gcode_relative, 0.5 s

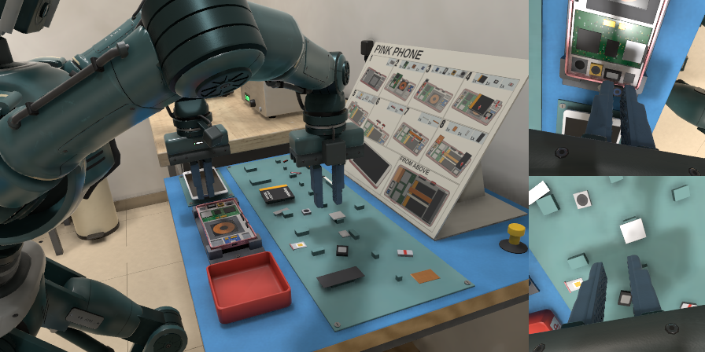R 491 -181 59, 1 0 -100, 99 -12 1, 22. L 306 -26 47, 1 1 -100, -100 1 -1, 9. Base. Camera 222 -734 376, 26 88 -40, 95 -31 -9

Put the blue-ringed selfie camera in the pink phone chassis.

T2 G91 G1 X-8.9 Y-5.6 Z-3.7 A0.0 B0.0 C0.0 S7.0
